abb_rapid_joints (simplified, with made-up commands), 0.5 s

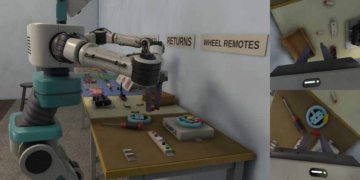R joints 71 58 -67 117 -96 101 -50, 402 -262 81, 0 -1 -100, 96 28 0, 46. L joints 99 14 -102 68 -78 85 -53, 548 71 95, 0 0 -100, -96 27 0, 48. Torso joints 312. Base. Camera -132 -1104 379, 45 86 -22, 89 -46 4
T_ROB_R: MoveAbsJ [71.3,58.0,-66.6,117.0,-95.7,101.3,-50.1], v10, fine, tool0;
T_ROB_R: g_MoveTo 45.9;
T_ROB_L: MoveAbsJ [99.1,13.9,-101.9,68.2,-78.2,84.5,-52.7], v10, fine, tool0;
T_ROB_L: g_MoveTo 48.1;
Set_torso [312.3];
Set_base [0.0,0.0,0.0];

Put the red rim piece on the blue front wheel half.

T_ROB_R: MoveAbsJ [67.7,56.5,-68.8,118.3,-99.4,97.8,-49.1], v80, fine, tool0;
T_ROB_R: g_MoveTo 41.0;
